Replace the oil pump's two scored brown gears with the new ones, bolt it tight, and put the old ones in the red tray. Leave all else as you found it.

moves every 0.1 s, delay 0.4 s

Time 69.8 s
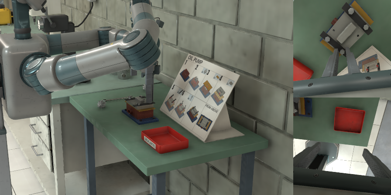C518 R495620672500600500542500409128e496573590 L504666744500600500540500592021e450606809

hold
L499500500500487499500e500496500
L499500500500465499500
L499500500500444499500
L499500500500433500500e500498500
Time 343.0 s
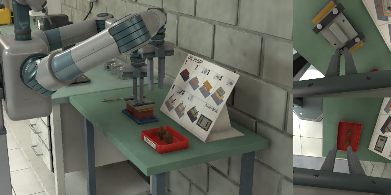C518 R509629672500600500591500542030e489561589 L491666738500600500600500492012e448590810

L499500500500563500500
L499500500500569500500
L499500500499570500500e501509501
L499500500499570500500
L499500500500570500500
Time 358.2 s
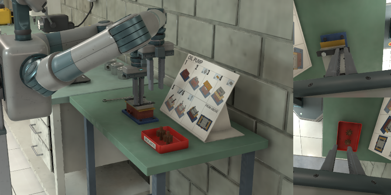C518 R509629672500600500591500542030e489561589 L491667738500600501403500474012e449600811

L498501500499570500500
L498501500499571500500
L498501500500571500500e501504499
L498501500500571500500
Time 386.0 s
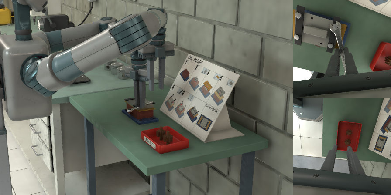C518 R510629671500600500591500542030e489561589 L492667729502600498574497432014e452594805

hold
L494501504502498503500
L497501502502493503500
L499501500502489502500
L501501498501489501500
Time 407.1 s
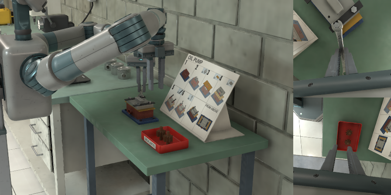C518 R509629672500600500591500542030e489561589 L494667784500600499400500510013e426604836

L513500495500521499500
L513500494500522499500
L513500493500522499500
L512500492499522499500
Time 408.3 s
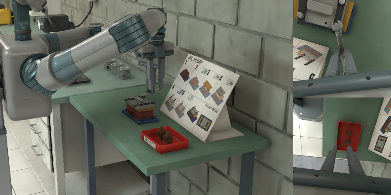C518 R509629672500600500591500542030e489561589 L505667780498600500427499568013e436605827

hold
hold
L499500499499499499500
L498500500499496499500e497498503
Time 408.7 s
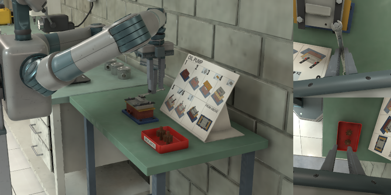C518 R509629672500600500591500542030e489561589 L506667779498600500432499573013e437605826

L496500501499494499500
L496500502500493499500
L497500504500494500500
L499500506
L502501508
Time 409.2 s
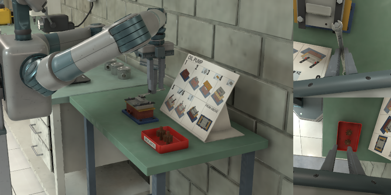C518 R510629672500600500591500542030e489561589 L506667779499600499430500571013e436604827

L504501510
L504501510
L503500509500498499500
L498500507500494499500
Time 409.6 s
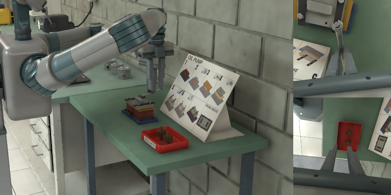C518 R509629672500600500591500542030e489561589 L506667781499600499426500568013e436604827

L492500508500488500500
L484500509500479500500
L477500511500472500500e481497517
L473500511500467500500e478495519
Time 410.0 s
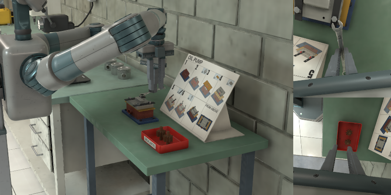C518 R510629672500600500591500542030e489561589 L507667784499600499425500566013e435605828

L471500510500465500500
L470499506500464501500
L470500503500464501500
L470500500500465501500
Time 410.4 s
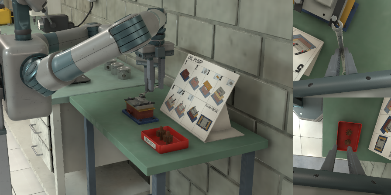C518 R509629672500600500591500542030e489561589 L500667788500600499407501537013e429604833

L470501497499465500500
L470500494499465500500
L471501491499464501500
L472500488500464501500e492495505
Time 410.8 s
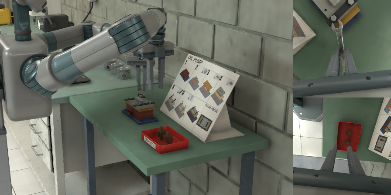C518 R509629672500600500591500542030e489561589 L491667789500600499400500501013e422604839

L473500485500464501500e493493504
L475500482500465500500
L477501480500465500500
L480500478500465501500
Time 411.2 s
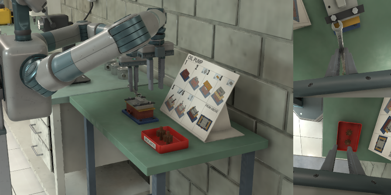C518 R509629672500600500591500542030e489561589 L480667785501600499411500455013e417604842

L482500476499464501500
L485500474499464501500
L487501474499465500500
L490501477500471500500
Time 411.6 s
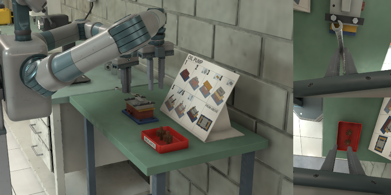C518 R509629672500600500591500542030e489561589 L473667779501600500437501423013e416602843

L493501482500478500500
L496500489500487500500
L498500495
hold
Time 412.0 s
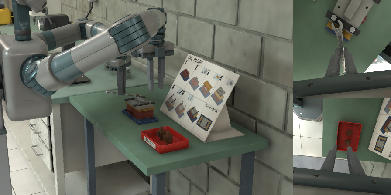C518 R509629672500600500591500542030e489561589 L469667770501600500471500404013e420601840

hold
hold
hold
hold
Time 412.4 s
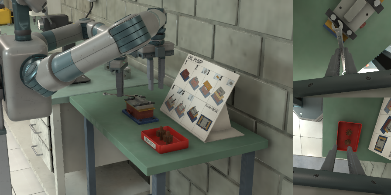C518 R509629672500600500591500542030e489561589 L469667768501600500478500402013e421600839

L499501499
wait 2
L501500500500499500500
L503500500
L505500499500498500500
L506500499
L506500500
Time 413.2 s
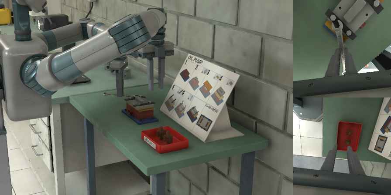C518 R509629672500600500591500542030e489561589 L469667768501600500479500402013e422601839

L507500501
L507501500
L506501500
L505501500
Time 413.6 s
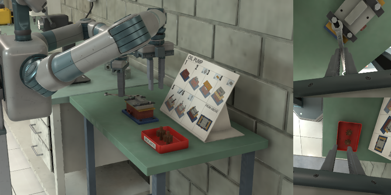C518 R509629672500600500591500542030e489561589 L471667768501600500480500402013e423601838

L503500500
L501500500
hold
hold
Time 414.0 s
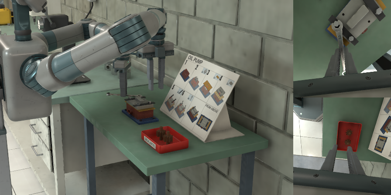C518 R509629672500600500591500542030e489561589 L473667768501600500480500402013e424601837

L500500502500504499500
L500500505500508499500
L502500509500515499500e494499505
L503500512500520500500e493500506
L505500514500523500500e493498505
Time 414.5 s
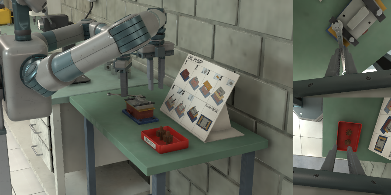C518 R509629672500600500591500542030e489561589 L474667768501600500480500402013e424601837

L506500516500525499500
L508500517501526499500
L509500516501526499500
L511500516501526499500
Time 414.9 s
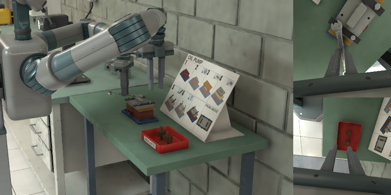C518 R509629672500600500591500542030e489560589 L475667772501600499458499409013e422601839

L512500515501526499500
L513500515501526499500
L515500514501525498500
L516500513501525498500
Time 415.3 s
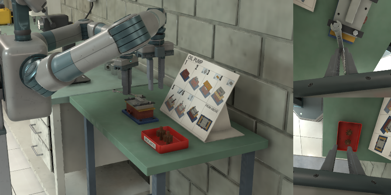C518 R509629672500600500591500542030e489561589 L477667776500600498437499422013e420602840

L517500512501526498500
L518500511501526497500
L519501510501526497500
L520500508501526497500e508497494
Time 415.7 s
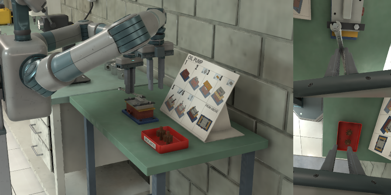C518 R509629672501600500591500542030e489561589 L481667780499600497416498446014e420603840

L521500507501526497500
L521500506501526497500
L522500504501526496500
L523500503501526496500
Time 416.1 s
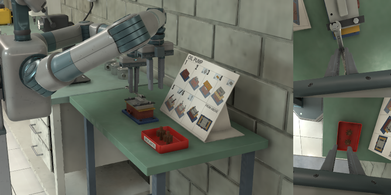C518 R509629672501600500591499542030e489561589 L485667782498600497405497469014e422604839

L524500501501526496500
L524500500500526496500
L525500498500526496500
L525500496500526496500
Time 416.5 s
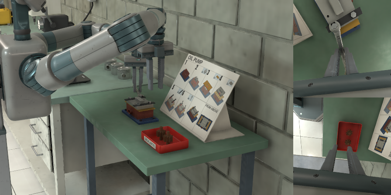C518 R509629672501600500591499542030e489561590 L490667784497600498400497497015e425604837

L525500495500526496500
L525500493499526495500
L525500491499526495500e512498489
L525500489499526495500e511496489
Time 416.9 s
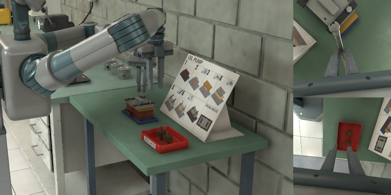C518 R509629672501600500591499542030e489561590 L495667784496600499403496525015e429605834

L524500487499526495500
L522500487499523495500
L520499487498518495500
L516499489498512495500
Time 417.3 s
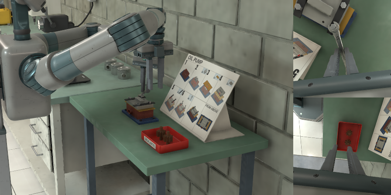C518 R509629672501600500591499542030e489561590 L499667783495600500414496550016e433604830

hold
L512499491
hold
hold
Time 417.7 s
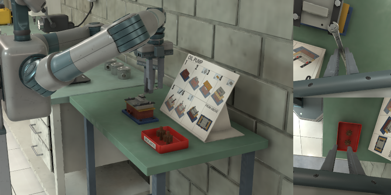C518 R509629672501600500591499542030e489561590 L503667781495600501425495566016e436604827

L509499493498499495500
L507499495498494495500
L504499497498489495500
L501499499498487496500
L498499500499487496500
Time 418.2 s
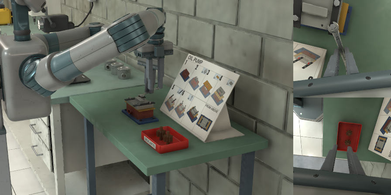C518 R509629672501600500591500542030e489561590 L503667781495600501425496566016e436604827

L496499501499488497500
L497499502499492498500
L499500504499495499500
L501500507
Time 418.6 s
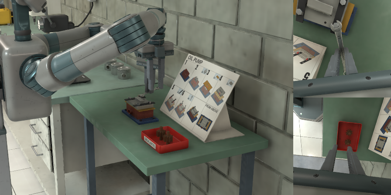C518 R510629672500600500591500542030e489561589 L503667782498600500416499554013e434604829

L502500510
L502500511
L502499509
L501495506
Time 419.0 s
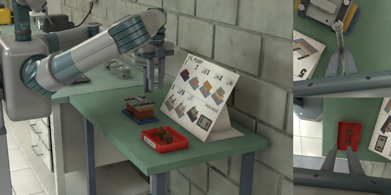C518 R509629671500600500591500542030e489561589 L502667783499600499413500550013e432605831

L500491502
L499485499500498500500
L498482495500495500500
L497485489500484500500e503488496
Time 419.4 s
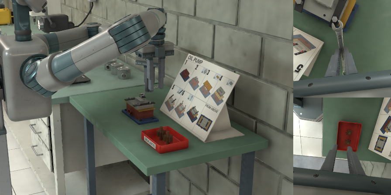C518 R510629672500600500591500542030e489561589 L503666786499600499413500549013e431605831

L496491482501473500500e505489494
L495497476501465501500
L494499473500462501500
L494501472500462501500
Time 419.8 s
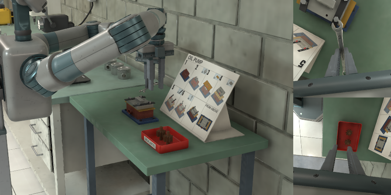C518 R509629672500600500591500542030e489561589 L503661785499600499410500543013e432602831

L494500473500462500500
L495500473500462500500
L495500473500461500500e510494489
L495501473500461501500e510492488
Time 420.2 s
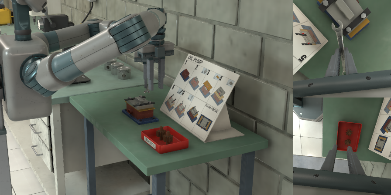C518 R510629672500600500591500542030e489561589 L502660777499600499400499502013e434600828

L494501472501461501500
L494500473501461500500
L494499472500461500500
L494500473500461500500
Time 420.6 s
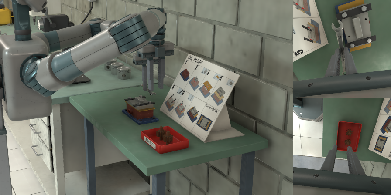C518 R509629672500600500591500542030e489560589 L500660766499600499412499452013e438598824

L494501473500461500500
L495501473500461500500
L495500473500461500500e510492485
L494500473500461500500
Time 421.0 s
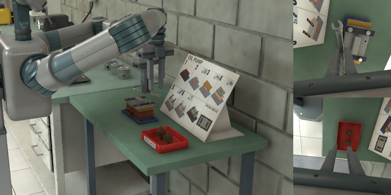C518 R509629672500600500591500542030e489561589 L499660758499600500438499422013e441596820

L494500473500461500500
L494500473500461500500
L495500473500461500500
L495500473500461500500
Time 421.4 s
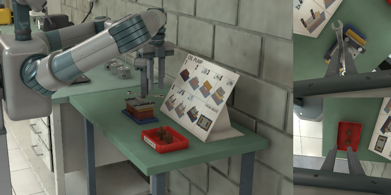C518 R510629672500600500591500542030e489561589 L497660747499600500485500401013e445594815

L495500473500461500500e510490481
L494500473500461499500
L494500473501461499500
L494500473501461499500
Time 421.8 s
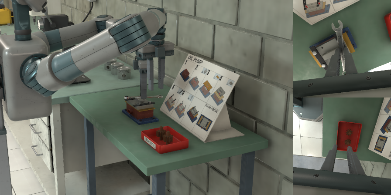C518 R510629672500600500591500542030e489561589 L496660738499600500531500405013e449592809

L494500473500461500500
L495500473500461500500
L494500473500461499500
L495500474500461499500e507489478
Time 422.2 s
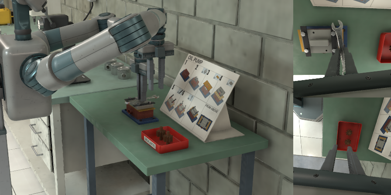C518 R509629672500600500591500542030e489561589 L495660730500600501565501424013e452589802

L495501474500462499500
L495504478500467499500
L495507483500474499500
L497511490500484499500
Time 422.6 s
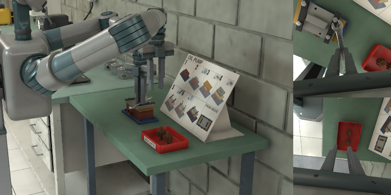C518 R510629672500600500591500542030e489561589 L493660720500600501594501467013e455586795

L498515495
L498515498
L499513500
hold
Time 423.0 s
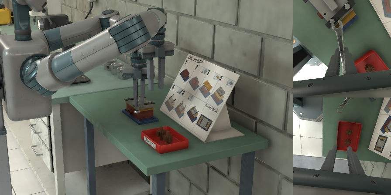C518 R510629672500600500591500542030e489561589 L492662714500600502600500494013e457584789

hold
L498501500
hold
hold
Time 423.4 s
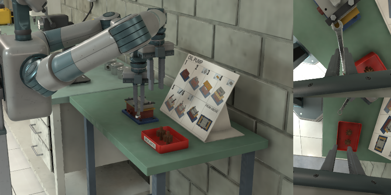C518 R510629672500600500591500542030e489561589 L492667714500600502600500496013e458587789

hold
L499500502500499500500
L499500504
L499500506500498500500
L498500507
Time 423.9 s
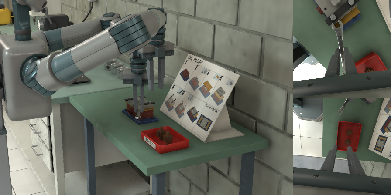C518 R510629672500600500591500542030e489561589 L492667713500600502600500496013e458587789

L498500508
L497500508
L497500509
L497500510
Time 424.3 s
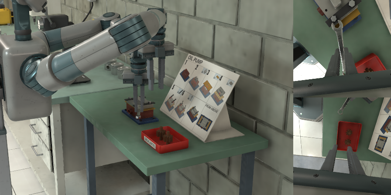C518 R510629672500600500591500542030e489561589 L492667715500600502600500498013e457587790

L497501511
hold
hold
hold
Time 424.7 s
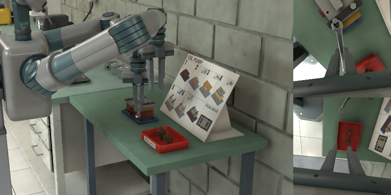C518 R510629671500600500591500542030e489561589 L492667716500600501600500497013e456587792

L496500501500504500500
L493500501500508500500
L489500501500514500500
L485500502500519500500
